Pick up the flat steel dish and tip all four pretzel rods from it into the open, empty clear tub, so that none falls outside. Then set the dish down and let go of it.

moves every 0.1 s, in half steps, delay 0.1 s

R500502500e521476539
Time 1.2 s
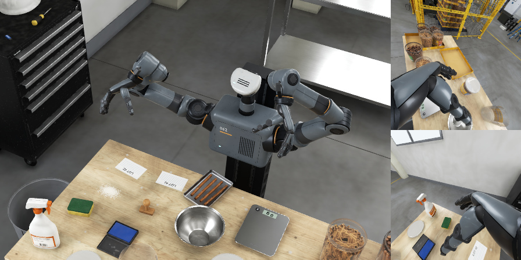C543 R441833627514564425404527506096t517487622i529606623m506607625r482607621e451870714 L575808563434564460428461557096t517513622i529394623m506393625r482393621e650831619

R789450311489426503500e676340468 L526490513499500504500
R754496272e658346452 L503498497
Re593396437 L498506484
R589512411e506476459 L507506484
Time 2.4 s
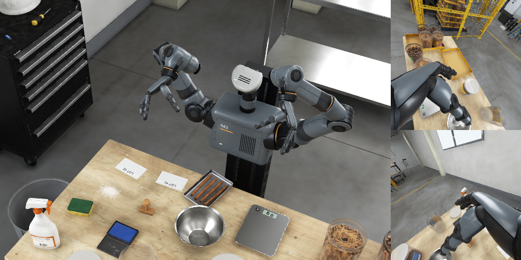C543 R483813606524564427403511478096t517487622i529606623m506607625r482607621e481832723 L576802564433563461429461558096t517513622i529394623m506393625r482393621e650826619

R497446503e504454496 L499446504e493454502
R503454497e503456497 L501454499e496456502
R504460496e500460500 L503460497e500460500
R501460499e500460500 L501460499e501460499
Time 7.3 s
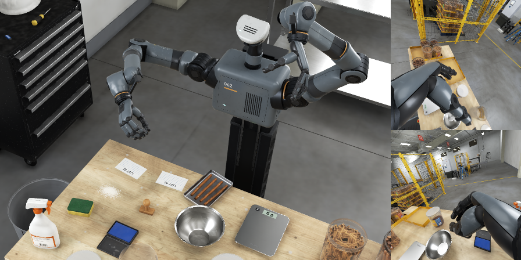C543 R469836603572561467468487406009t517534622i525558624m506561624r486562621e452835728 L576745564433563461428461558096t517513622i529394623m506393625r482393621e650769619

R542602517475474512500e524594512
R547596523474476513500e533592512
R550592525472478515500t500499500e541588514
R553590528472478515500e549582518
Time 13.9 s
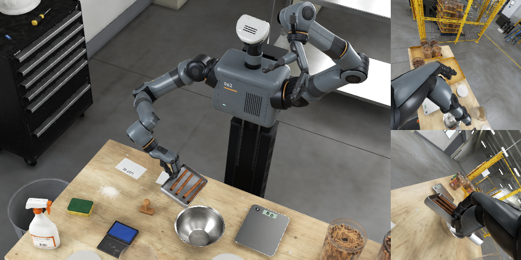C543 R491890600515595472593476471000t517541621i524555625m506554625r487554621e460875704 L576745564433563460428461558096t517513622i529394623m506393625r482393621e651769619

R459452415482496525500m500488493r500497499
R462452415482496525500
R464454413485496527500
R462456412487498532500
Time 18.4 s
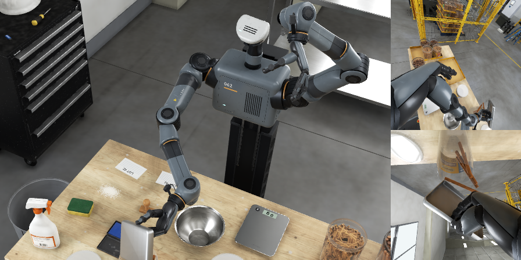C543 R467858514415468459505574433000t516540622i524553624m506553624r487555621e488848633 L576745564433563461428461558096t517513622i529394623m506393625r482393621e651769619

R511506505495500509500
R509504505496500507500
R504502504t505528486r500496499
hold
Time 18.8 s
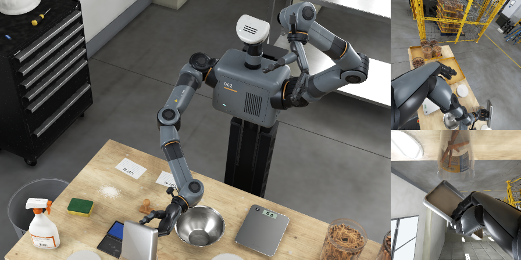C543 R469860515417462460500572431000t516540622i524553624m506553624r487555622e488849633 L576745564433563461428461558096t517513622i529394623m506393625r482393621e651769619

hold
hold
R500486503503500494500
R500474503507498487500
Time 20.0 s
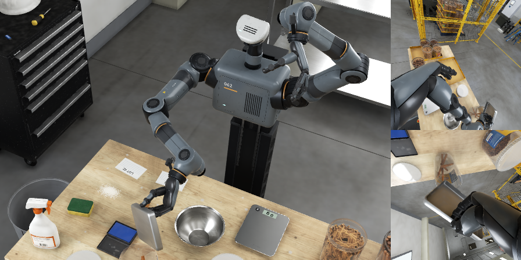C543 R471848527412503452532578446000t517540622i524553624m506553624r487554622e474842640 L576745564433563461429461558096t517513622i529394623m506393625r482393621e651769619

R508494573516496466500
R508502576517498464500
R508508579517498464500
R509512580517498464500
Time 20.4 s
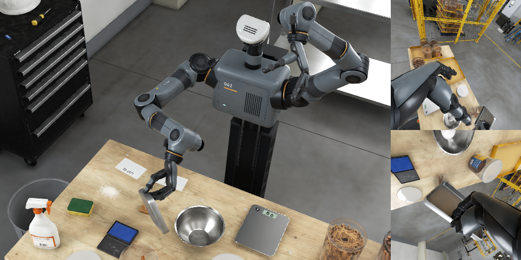C543 R473847542419530450553573457000t517540622i524553624m506553624r487554622e466844648 L576745564433563461429461558096t517513622i529394623m506393625r482393621e651769619

R511516582517498464500
R512520583517498464500
R514526584517498464500
R514530582517498464500
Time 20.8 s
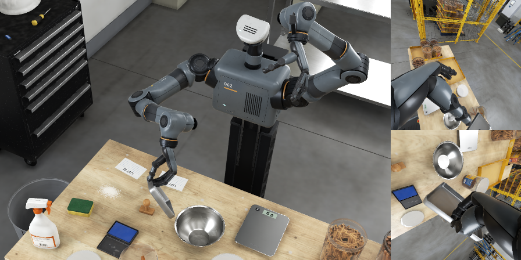C543 R476851560431556453572561467000t517540622i524553624m506553624r487554622e459848658 L576745564433563461429461558096t517513622i529394623m506393625r482393621e651769619

R515532580517498464500e482530554
R516534579516500463500e485530557
R518538577516504463500
R519542579517506461500
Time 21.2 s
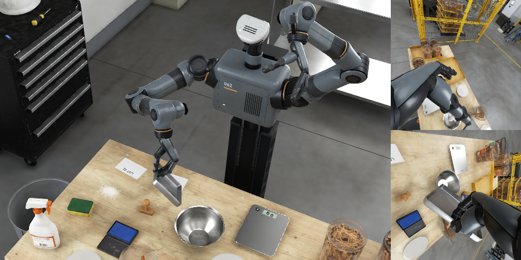C543 R480859577450576459586544475000t517540622i524553624m506553624r487554622e455855670 L576745564433563461429461558096t517513622i529394623m506393625r482393621e651768619

R521544577517506461500
R521546574514508461500
R522548570513508463500
R523552569513508463500
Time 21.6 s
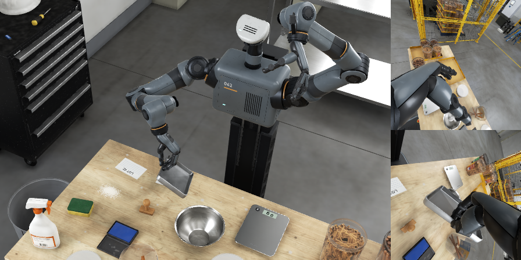C543 R485868594471591470594522476000t517540622i524553624m506553624r487554622e455864684 L576745564433563461429461558096t517513622i529394623m506393625r482393621e651768619

R526556569513510463500
R530562570512512461500
R535566571510512463500e544556591
R536572570510512466500
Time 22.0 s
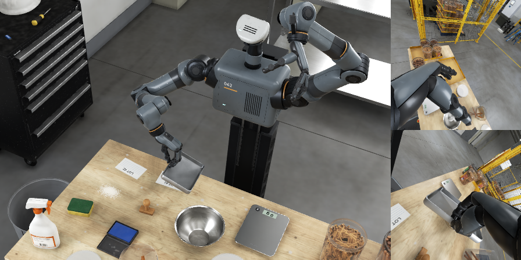C543 R492881609495598479595498470000t517540622i524553624m506553624r487554622e459874701 L576745564433563461429461558096t517513622i529394623m506393625r482393621e651768619

R539574564509512467500
R541576558506512470500
R544576550505512477500
R544576541504512482500
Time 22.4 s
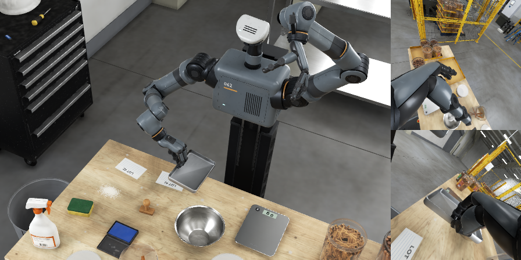C543 R500897624517597484589478461000t517540622i524554624m506553624r487554622e471884721 L575745564433563461429461558096t517513622i529394623m506393625r482393621e651769619

R541572533502512486500
R538568527501510490500
R536564520500510494500
R533562515498508496500
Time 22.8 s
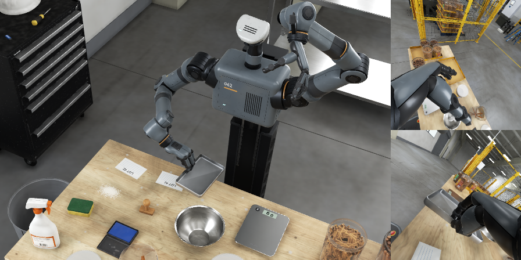C543 R510913631526595484583469453000t517540621i524554624m506553624r487554622e483886735 L576745564433563461428461558096t517513622i529394623m506393625r482393621e651769619

R530558509497506497500
R527554506497504497500e533510512
R523548502497502494500
R518544501496500493500
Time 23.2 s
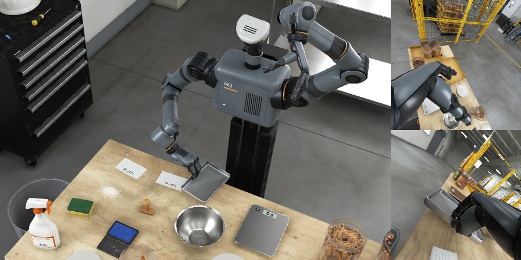C543 R516926633528594482580466450000t517540621i524554624m506553624r487554622e490888739 L576745564433563461428461558096t517513622i529394623m506393625r482393621e651769619

R513540501496500493500
R508534500496500493500
R506528500
R504524498497500497500
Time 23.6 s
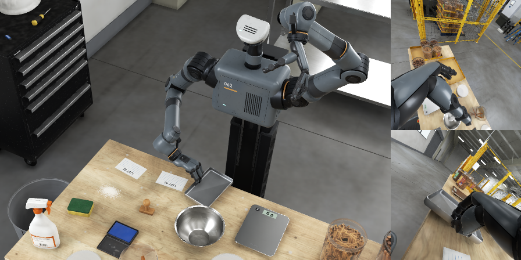C543 R520935633533592479578461450000t517540621i524554624m506553624r487554622e494890739 L576745564433563461428461558096t517513622i529394623m506393625r482393621e651769619

R503518500
R501512501
hold
hold
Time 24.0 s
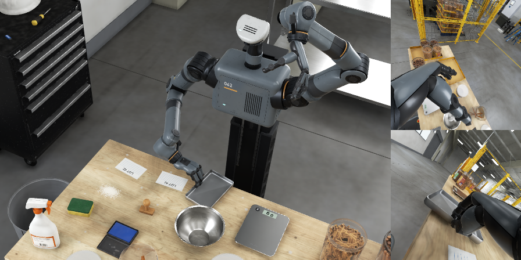C543 R520938633534591477577459451000t517541621i524554624m506553624r487554622e495890739 L576745565433563461429461558096t517513622i529394623m506393625r482393621e651768619

hold
Rt503514494i499490495m500493496r500498499
R500508500t499500500i500499500m500499500r500499500
R500506500t500499500i500501500m500501500r500501500
R501502501t500498500i500501500m500501500r500502500
R501492501t500498500i500501500m500502500r500503500
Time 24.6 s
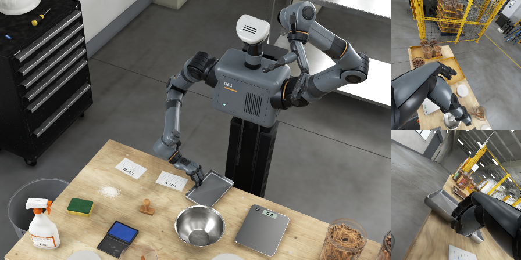C543 R520938633534591478577459451000t517539621i524556625m506555625r487555622e495890739 L576745565433563461428461558096t517513622i529394623m506393625r482393621e651769619

R499480501t500498500i500502500m500502500r500503500
R499466501t500490501i501509500m500511500r499508499
R497456503t500484502i501514500m500515500r499513499
R494446503497500494500t500480502i502518500m500513499r498517500
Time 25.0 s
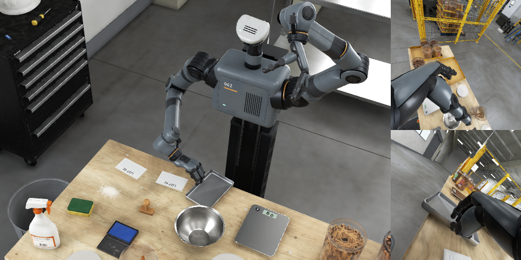C543 R520933633534591478577460451013t517533622i525562625m506561625r486561621e494890740 L576745564433563461428461558096t517513622i529394623m506393625r482393621e651769619

R490440505493500487500t500483501i501515500m500515500r499512500
R487442507488500481500t500490500m500511500r499511500e515496514
R486446512485500475500e523500513
R483448515482500472500
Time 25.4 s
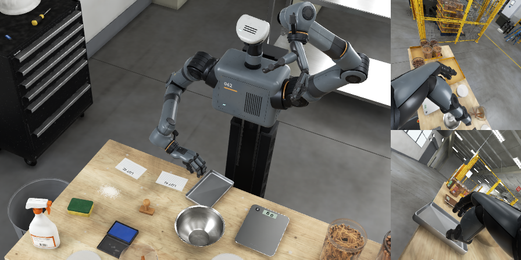C543 R518920635543586472572449454048t517514623i526579625m506579625r485577621e495888742 L576745564433563461429461558096t517513622i529394623m506393625r482393621e651768619

R481450515482500472500i500501500
R478452515484500474500
R476458516487500479500
R479464516490500485500
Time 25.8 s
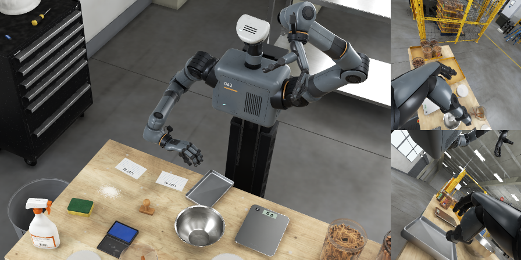C543 R514909638558572462561431461050t516513623i527580625m506580625r484580621e499888745 L576745564433563461429461558096t517513622i529394623m506393625r482393621e651768619

R482472513495500490500
R489484509
hold
hold
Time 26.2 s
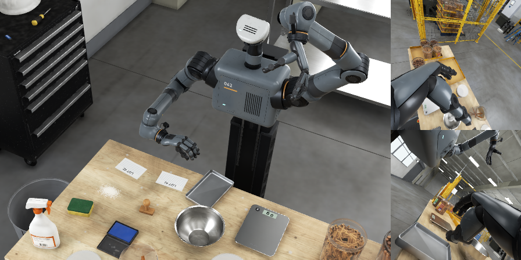C543 R512904640562567460557426464050t516513623i527580625m506580625r484580621e500888746 L576745564433563461429461558096t517513622i529394623m506393625r482393621e651768619

hold
hold
hold
hold
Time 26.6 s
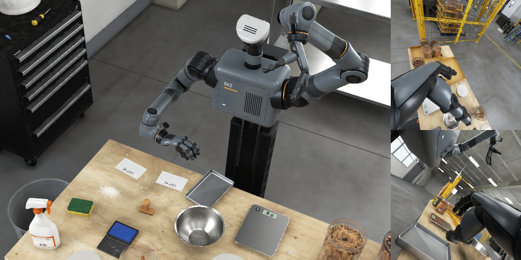C543 R512904640562567460557426464050t516513623i527580625m506580625r484580621e500888746 L576745564433563461428461558096t517513622i529394623m506393625r482393621e651768619

hold
hold
hold
hold
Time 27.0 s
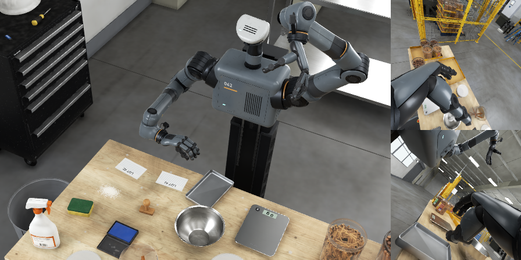C543 R512904640562567460557426464050t516513623i527580625m506580625r484580621e500888746 L576745564433563461428461558096t517513622i529394623m506393625r482393621e651768619

done
